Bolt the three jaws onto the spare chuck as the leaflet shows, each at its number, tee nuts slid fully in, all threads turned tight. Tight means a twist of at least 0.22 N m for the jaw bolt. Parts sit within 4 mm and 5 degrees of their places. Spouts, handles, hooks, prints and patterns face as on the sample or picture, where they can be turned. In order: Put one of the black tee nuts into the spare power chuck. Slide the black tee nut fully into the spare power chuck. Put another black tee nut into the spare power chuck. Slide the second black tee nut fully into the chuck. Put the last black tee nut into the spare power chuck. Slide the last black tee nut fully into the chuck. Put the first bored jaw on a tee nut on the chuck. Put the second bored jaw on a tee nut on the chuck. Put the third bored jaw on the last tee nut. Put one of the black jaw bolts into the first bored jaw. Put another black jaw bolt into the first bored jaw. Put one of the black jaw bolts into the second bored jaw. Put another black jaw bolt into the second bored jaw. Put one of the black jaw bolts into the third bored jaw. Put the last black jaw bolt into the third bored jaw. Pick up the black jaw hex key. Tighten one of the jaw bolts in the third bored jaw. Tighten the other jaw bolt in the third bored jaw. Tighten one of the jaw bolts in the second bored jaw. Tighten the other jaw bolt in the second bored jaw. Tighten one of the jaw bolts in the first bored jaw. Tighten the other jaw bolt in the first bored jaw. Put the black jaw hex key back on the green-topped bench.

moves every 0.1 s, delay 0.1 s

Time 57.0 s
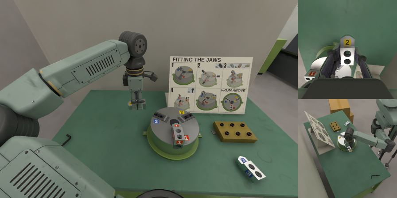C539 R494586340499600501486499599035e432545278

R559498492500488500500e522495533
R558499492500488499500e525498535
R558499492500488499500e528500536
R558498492500488499500e532497535
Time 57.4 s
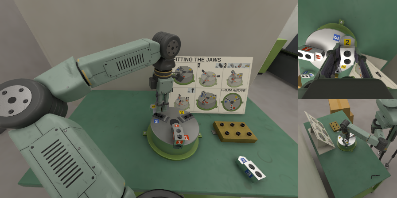C539 R516586337499600500471499596035e439543288

R556500492500489500500e534501536
R548504493500491500500e531501529
R537507495500493499500e524506523
R525506497500494499500e517509518
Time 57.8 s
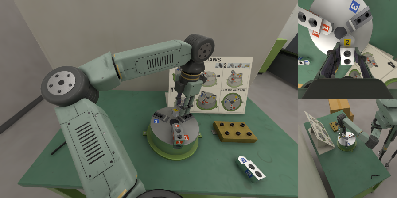C539 R538587334499600500457499590035e453543303

R515504498e510510513
R506502499500499500500e504505506
R502499500e501502502
R500498500
